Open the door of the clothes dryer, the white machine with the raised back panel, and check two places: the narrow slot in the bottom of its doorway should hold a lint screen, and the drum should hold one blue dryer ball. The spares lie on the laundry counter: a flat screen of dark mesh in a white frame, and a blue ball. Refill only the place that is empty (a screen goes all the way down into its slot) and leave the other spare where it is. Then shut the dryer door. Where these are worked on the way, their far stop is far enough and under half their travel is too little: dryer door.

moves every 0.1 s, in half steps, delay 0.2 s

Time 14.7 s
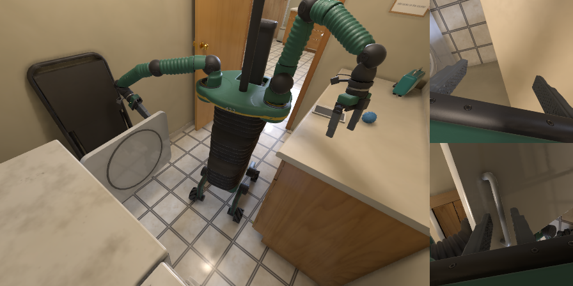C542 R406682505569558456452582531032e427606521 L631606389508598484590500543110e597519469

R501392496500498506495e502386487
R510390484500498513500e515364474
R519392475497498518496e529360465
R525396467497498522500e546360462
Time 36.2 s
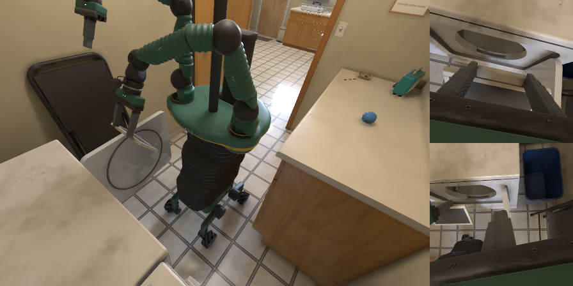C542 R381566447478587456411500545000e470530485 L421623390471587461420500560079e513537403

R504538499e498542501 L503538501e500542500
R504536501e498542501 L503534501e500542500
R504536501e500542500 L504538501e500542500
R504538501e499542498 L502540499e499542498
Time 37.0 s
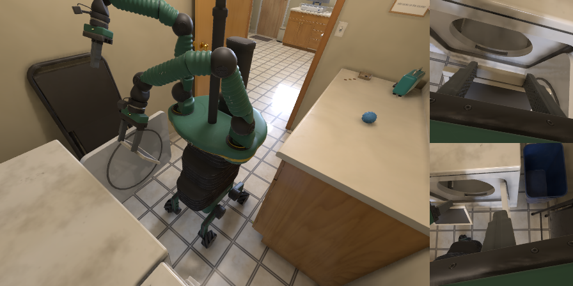C542 R381586447478587456411500545000e471548486 L421642390471587461420500561079e513555403

R504538499e499542498 L504538499e499542498
R504536499e498542501 L504536499e500542500
R503538501e498542501 L503538501e500542500
R503538501e498542501 L503540501e498542501
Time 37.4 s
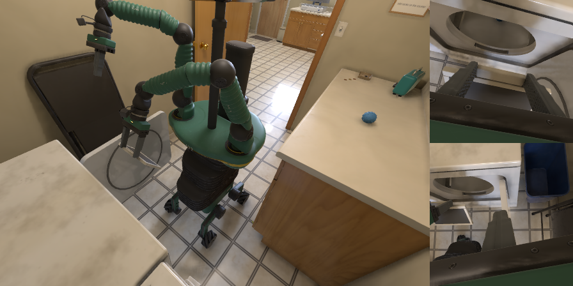C542 R381594447478587456411500545000e471557486 L421651390471587461420500561079e513564403

R503540501e500542500 L503540501e498542501
R504538499e499542498 L503538501e500542500
R504540499e499542498 L503538501e499542498
R504536501e498542501 L504536499e500542500
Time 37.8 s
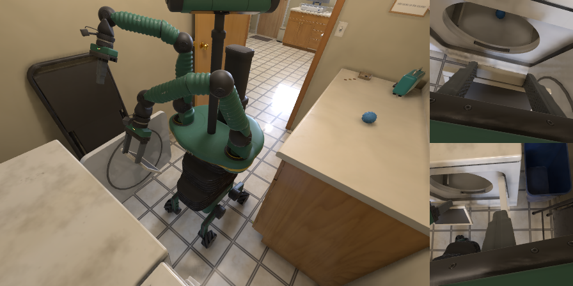C542 R381603447478587456411500545000e471566486 L421661390471587461420500560079e513573403

R503536501e498542501 L504538499e500542500
R503538501e497542499 L503538501e500542500
R503542501e500542500 L503540501e497544499
R504538499e500542500 L502538499e499542498
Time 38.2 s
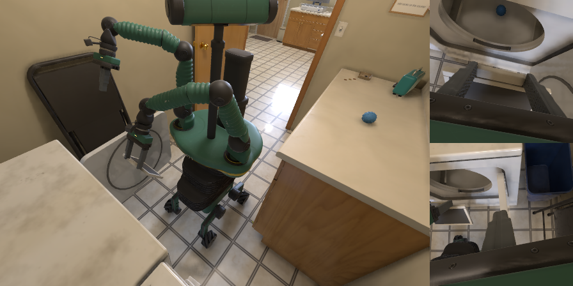C542 R381612447478587456411500545000e471575486 L421669390471587461420500561079e513582403

R504536499e500542500 L502538499e500542500
R503538501e500542500 L503538501e500542500
R503540501e500542500 L503538501e500542500
R503538501e499542498 L503538501e500542500
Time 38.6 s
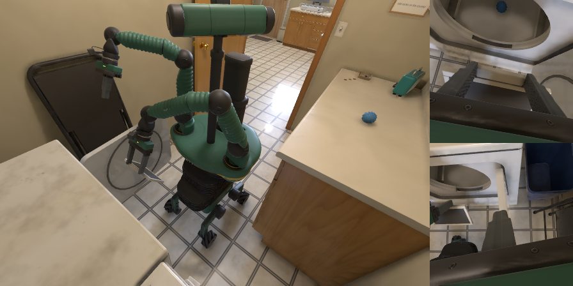C542 R381621447478587456411500545000e471584486 L421678390471587461420500561079e513591403

R504536499e497542499 L502536499e500542500
R504530499e497542499 L502530499e502542499
R503524501e496538499 L503524501e504538501
R503516501e496526499 L503516501e503526501
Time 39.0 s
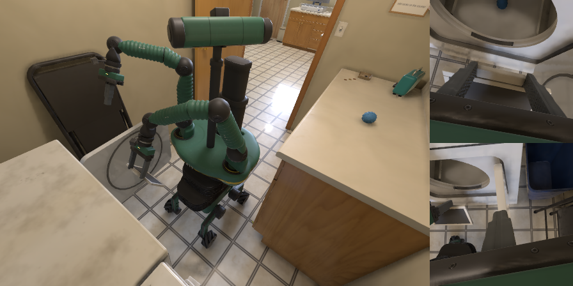C542 R381630447478587456411500545000e471593485 L421687390471587461420500561079e513600403

R503508501e497512499 L502506499e500512500
hold
hold
hold
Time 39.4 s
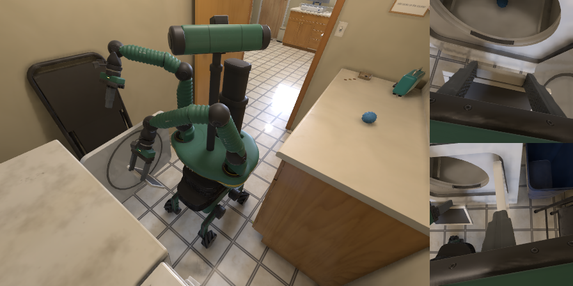C542 R381632447478587456411500545000e470597485 L421689390471587461420500561079e514604403

L500508494497500503500
L497518484493500504500
L491532471490500508500
L486546458485500511500
L483560447480500517500
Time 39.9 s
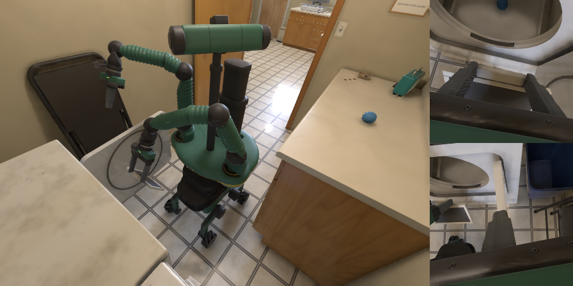C542 R381632447478587456411500545000e470596485 L419693387468585457420500560079e512605403

L478568440478502518500
L478572438476502518500
L478572438476502518500
L478572440476500518500e438552476
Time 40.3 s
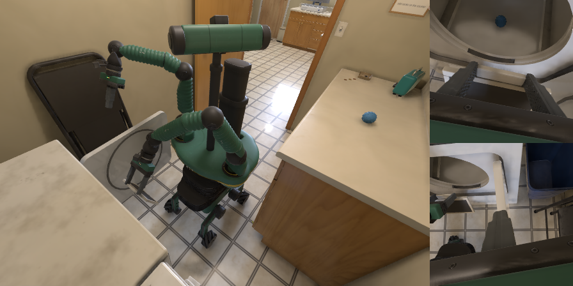C542 R381632447478587457411500545000e470596485 L415706376460575447420500560079e503610401

L478572440476500518500
L478570438477502520500
L478566440477502520500
L477558442480502517500
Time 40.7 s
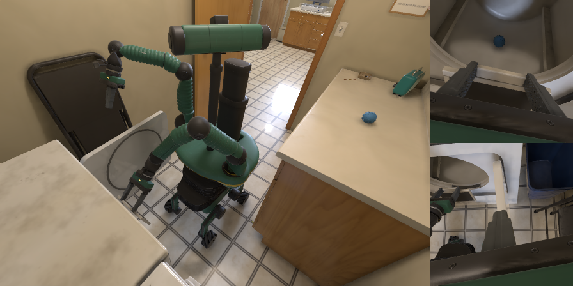C542 R381632447478587457411500545000e470597485 L410722362452559435420500560079e490623396

L476548445483502512500
L473534448488500508500
L472524452494500506500
L477514461
